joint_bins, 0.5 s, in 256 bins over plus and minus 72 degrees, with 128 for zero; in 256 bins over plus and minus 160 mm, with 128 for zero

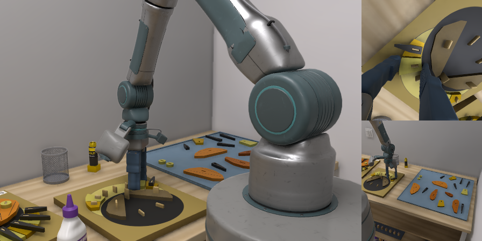R joints -14 40 116 9 26 -45, 483 132 35, -6 6 -100, -77 63 8, 48. Torso joints 281. Base. Camera -499 519 472, 86 -46 -24, -47 -88 0

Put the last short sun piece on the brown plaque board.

128 128 128 128 127 129 180 128 128 128 128
